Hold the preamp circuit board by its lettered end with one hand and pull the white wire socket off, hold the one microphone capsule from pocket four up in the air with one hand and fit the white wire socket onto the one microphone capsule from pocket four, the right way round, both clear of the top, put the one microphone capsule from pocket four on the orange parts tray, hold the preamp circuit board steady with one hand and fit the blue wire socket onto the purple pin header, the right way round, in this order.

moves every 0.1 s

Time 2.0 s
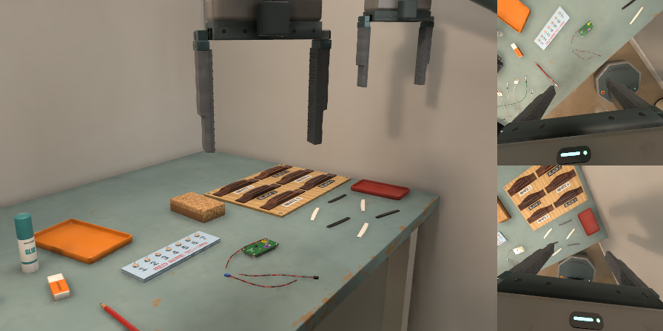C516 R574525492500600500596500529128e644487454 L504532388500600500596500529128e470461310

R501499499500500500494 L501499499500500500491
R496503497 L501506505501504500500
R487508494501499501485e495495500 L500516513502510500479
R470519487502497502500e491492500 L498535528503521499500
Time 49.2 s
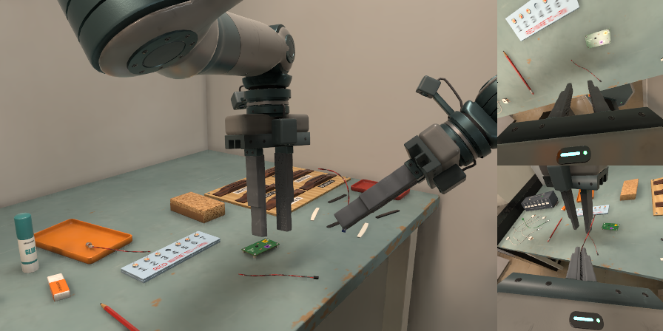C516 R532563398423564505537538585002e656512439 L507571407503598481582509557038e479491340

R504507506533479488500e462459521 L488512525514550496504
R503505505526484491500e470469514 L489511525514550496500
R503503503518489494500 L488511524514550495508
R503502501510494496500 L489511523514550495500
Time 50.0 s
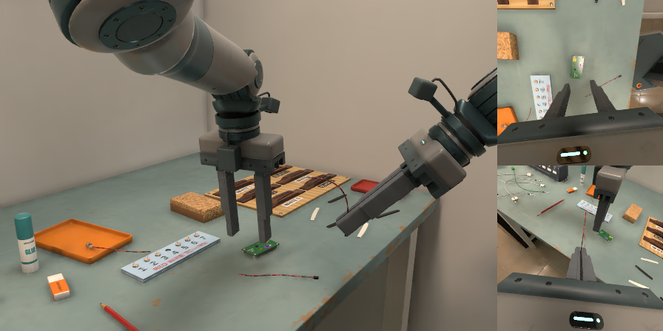C516 R533566401430570513517499599002e643500445 L499580424509599509584497446050e476486339

L500515514507523498500
L504513511504513499500
L505510507
L504505503
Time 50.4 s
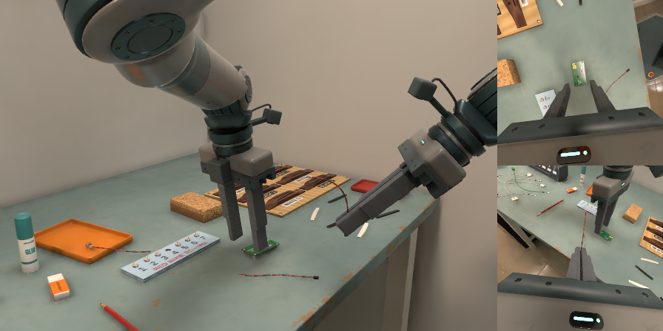C516 R533566401430570513517499599002e643500445 L499585428513598512570499429050e478489341

hold
hold
hold
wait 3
L502502499500500500495
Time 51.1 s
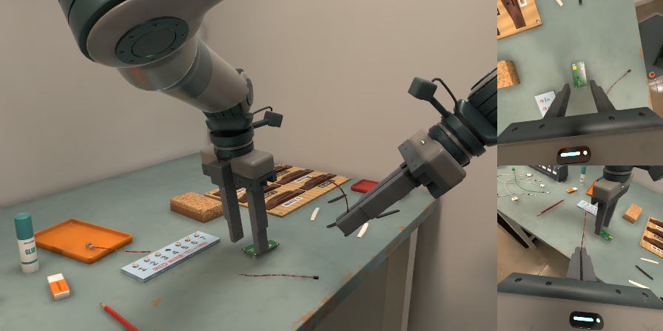C516 R533566401430570513517499599002e643500445 L499586428513598513570500429050e478489341

L502506499
L502510499500499501500
L502510499
hold
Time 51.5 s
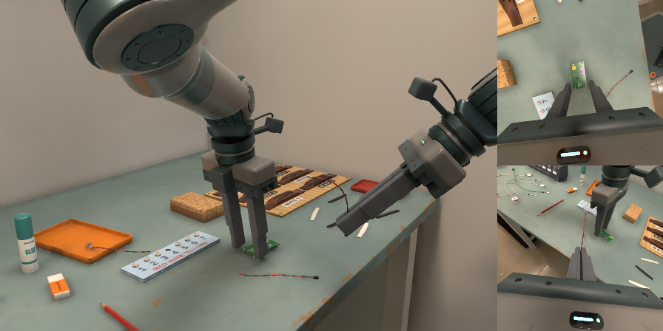C516 R533566401430570513517499599002e643500445 L499589428512598513571500430045e479491342

L501502499
hold
L501499499500500500477
hold
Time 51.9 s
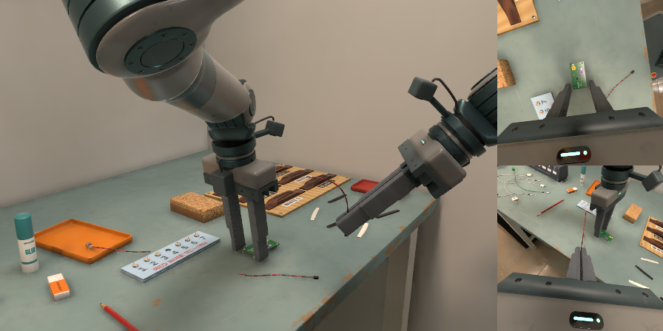C516 R533566401430570513517499599002e643500445 L499590428512598513571500430041e479491342

hold
hold
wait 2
L501495499
L501491499501501500500
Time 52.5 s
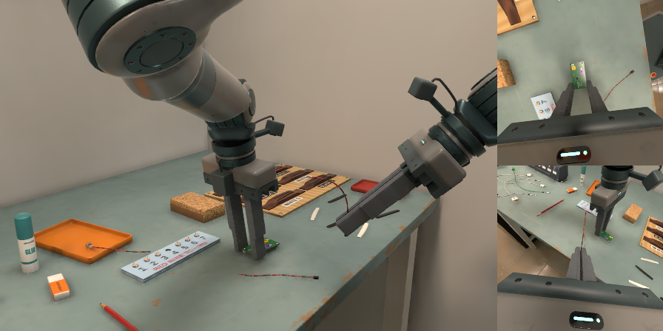C516 R533566401430570513517499599002e643500445 L499589428512598513571500430033e479491341

L502485496501505500500
L505482491500511500500
L510481483500522501500
L513482475499533501500
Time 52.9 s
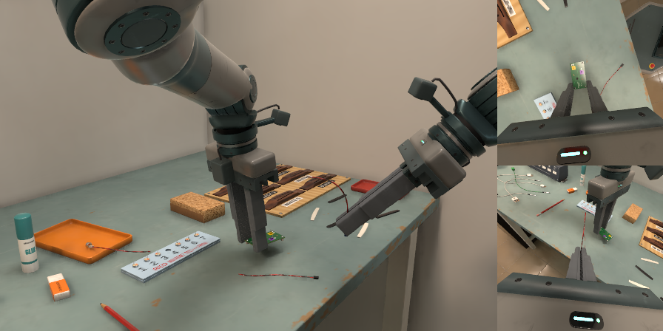C516 R533566401430570513517499599002e643500445 L501584424513598511558501418033e477487339

L517485468499542501500
L518487464499546501500
L519489464500546501500
R500499499 L519489467500541501500
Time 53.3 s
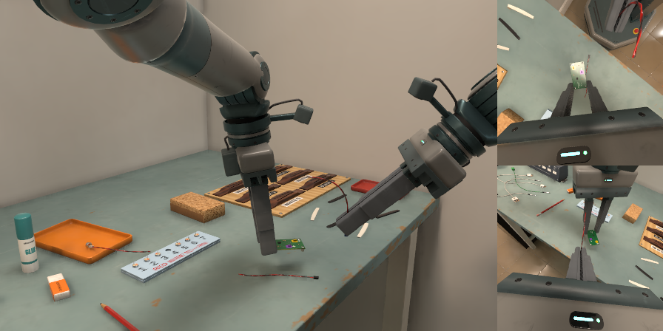C516 R533566401430570513517499599002e643500445 L507580413515599503507502400033e474482336

R492499501 L519489474499531501500
R482500503 L519490481499520500500
R472503505 L516492489499511500500
R468505506e476495489 L511494495
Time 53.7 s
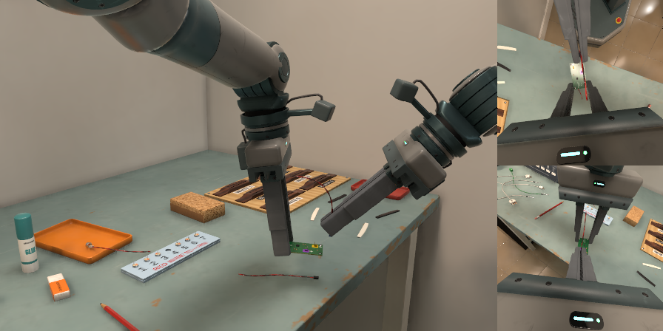C516 R526567402430570513517499599002e640499443 L513577407515599498483501401033e473479334

R474506504e480496490 L507496498
R485505502e487498493
R495504501e495500496
Re498500498
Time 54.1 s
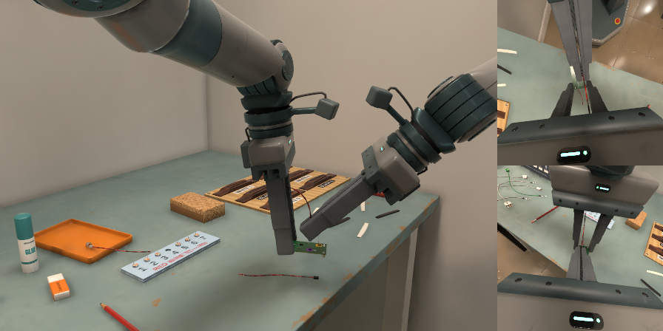C516 R520569403430570513517499599002e635498441 L514576406515599498483501402033e473479335

hold
R501499499
hold
hold
hold
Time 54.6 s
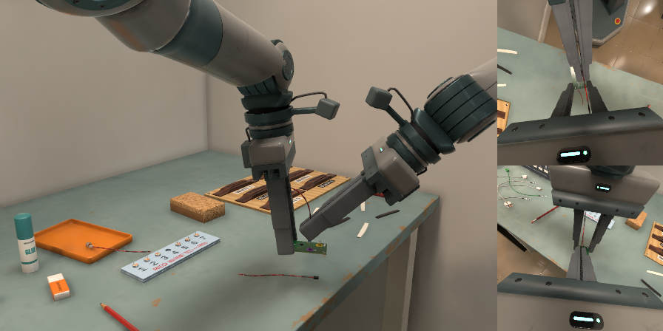C516 R520569403430570513517499599002e635498440 L514576406515599498483501402033e473479335

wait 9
R502500499499500499500
R502501499499501497500
R502502500499501496500
R501502500499501496500
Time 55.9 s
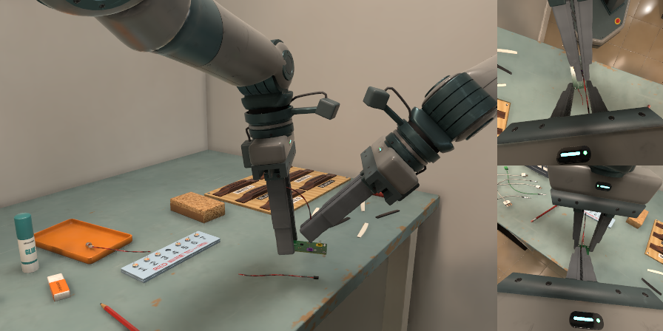C516 R520570403432572513518500598002e634498440 L514576406515599498483501402033e473479335

R501501500500500497500
hold
hold
R502499499
hold
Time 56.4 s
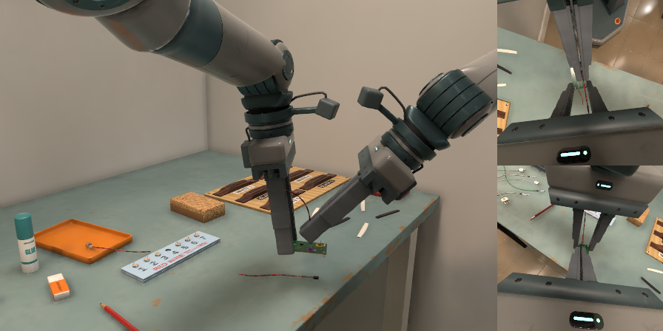C516 R520570403434574513518499598002e632496440 L514576406515599498483501402033e473479335

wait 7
R501500499
R501501499
R501502499
R501502499
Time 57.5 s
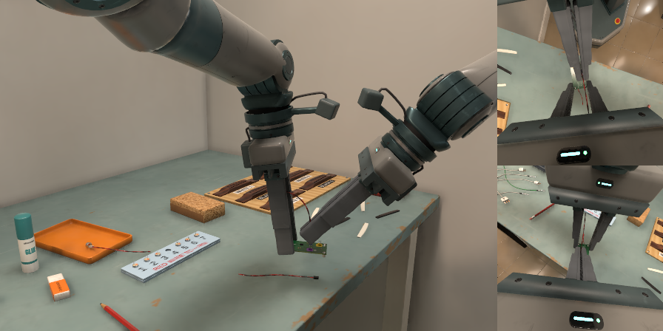C516 R520571403434574513518499598002e632497440 L514576406515599498483501402033e473479335

R501502500
hold
R501501500
hold
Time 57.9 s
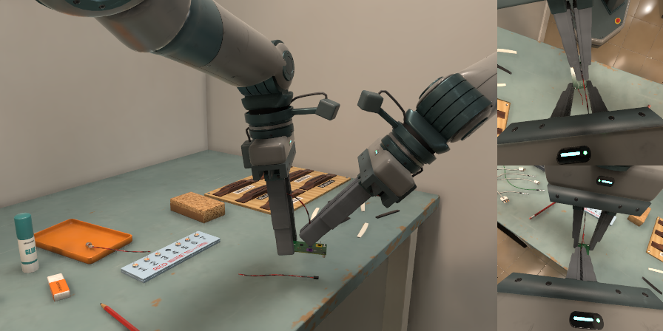C516 R520571403434574512518499598002e633497440 L514576406515599498483501402033e473479335

hold
hold
R501501499
R501502499
R501503499
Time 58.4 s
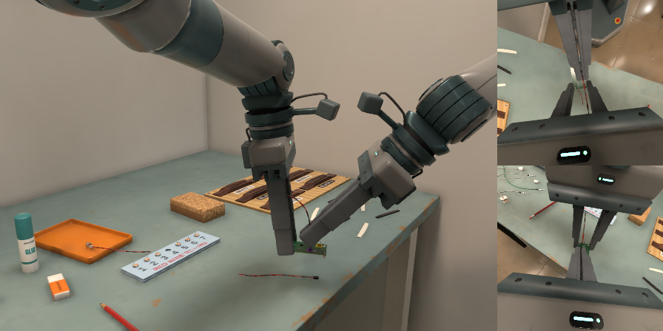C516 R520572403434574513518499598002e633498440 L514576406514599498483501402033e473479335

R501503499
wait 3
R501501500
hold
hold
R501502499
hold
hold
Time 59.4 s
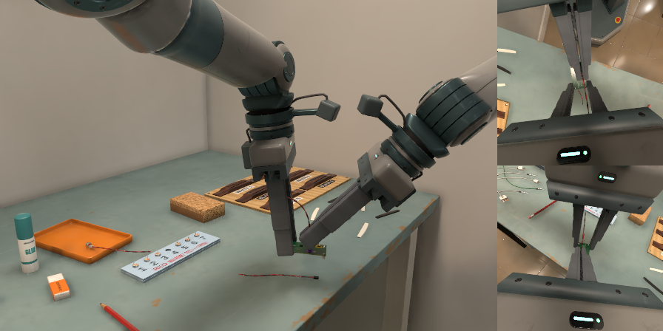C516 R520573403433574513518499598002e633498439 L514577406514599498482501402033e473480335

R502499500
R502497500
R501496500
hold
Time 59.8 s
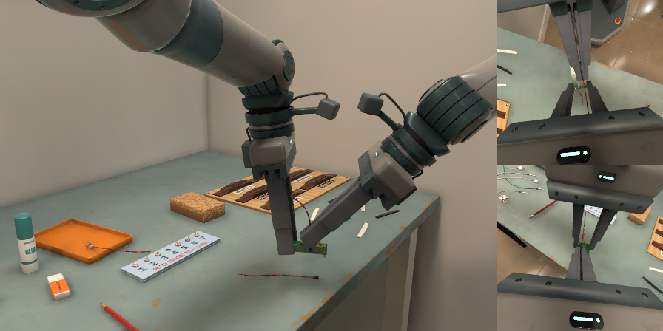C516 R520572403434574513518499598002e633498440 L514576406515599498483501402033e473479335

R501499499
hold
R501500499
hold
hold
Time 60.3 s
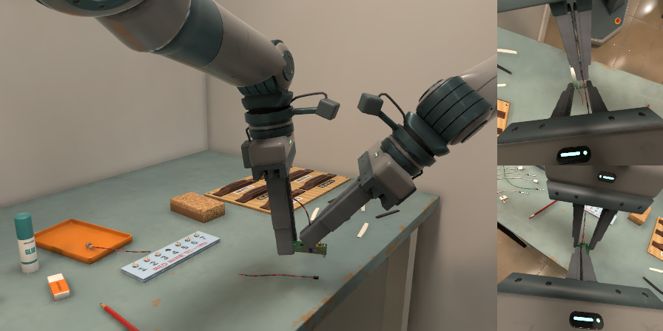C516 R520572403434574513518499598002e633498439 L514576406515599498483501402033e473479335

R501499499500500500516
hold
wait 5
L500499499
L497499500
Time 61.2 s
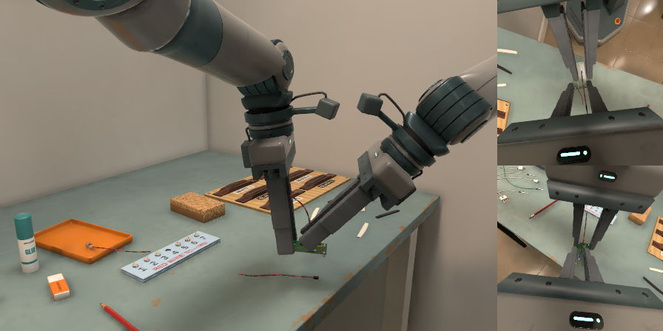C516 R520572403434574513518499598018e633498439 L514576406515599498483501402033e473479335

R503498499500500500505 L492500501500499500500
R511491498e503495507 L485502505500496500500
R521483496500500500513e509493513 L479504510500491500500
R534475493e518493518 L478505518501481500500
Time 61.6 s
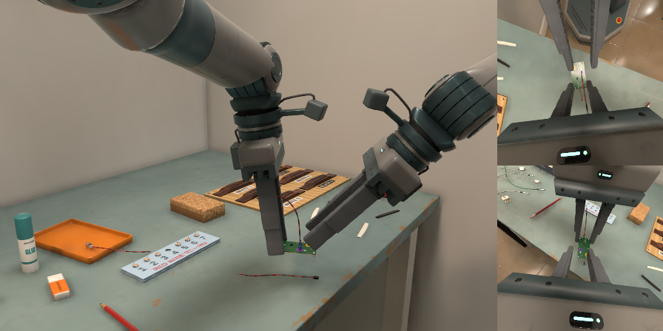C516 R523570402434574513518499598036e634497442 L509577408515599498487500401033e473479335

R541473491e522494519 L481506526501470500500
R532479493e517495514 L486508532501459499500
L489509535500453499500
R506497498 L489511534500453499500
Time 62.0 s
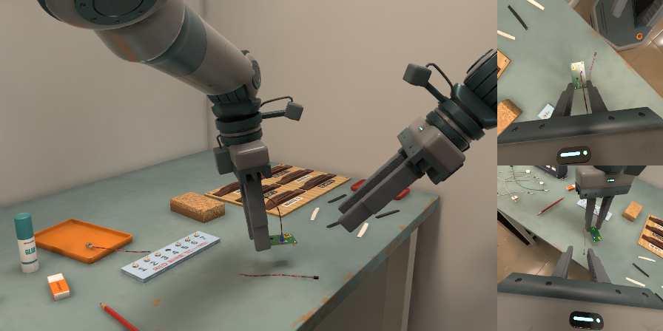C516 R534563400434574513518499598036e641495447 L503580418516599505530500405033e475483337

L490513531501457499500
L493515522501467500500
L496517515501477500500e508513509
L499516507
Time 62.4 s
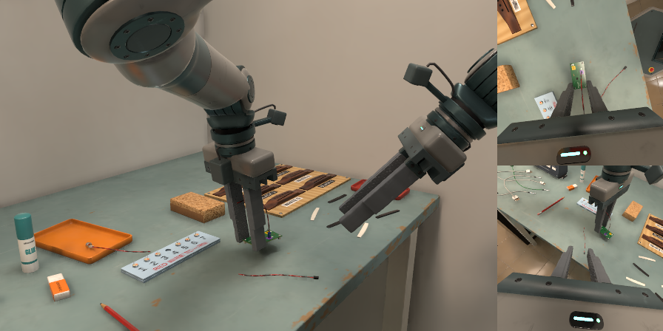C516 R534563400434574512518499598036e641495447 L500586427513598512568500427033e478489341

L500513503500495500500
L501508501
L501505500500500500513
hold
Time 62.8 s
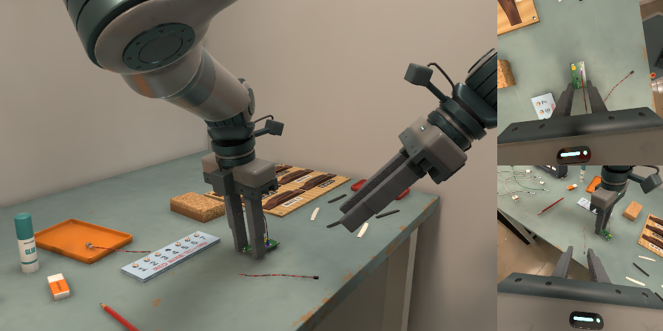C516 R534563400434574512518499598036e641495447 L499590428513598512571500430037e479490342

hold
L501498499
hold
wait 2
L498483497500500501506
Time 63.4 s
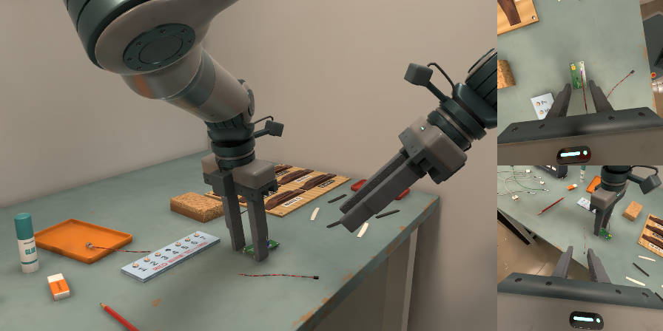C516 R534563400434574512518499598036e641495447 L499590428513598513571500429046e479490342

L496465494500500501518
L493447492
L494443492
L497458494
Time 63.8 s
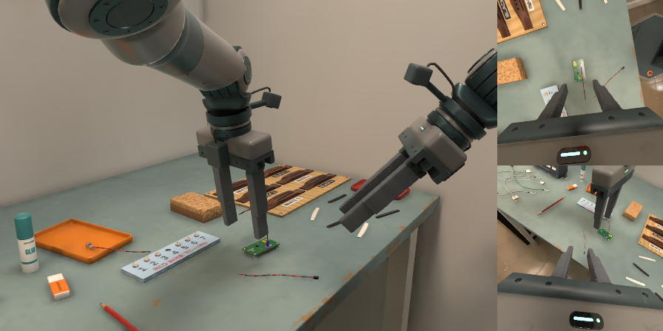C516 R534563400434574512518499598036e641495447 L497575426512598513571501430064e475482338

L500477497500500499500
hold
hold
hold
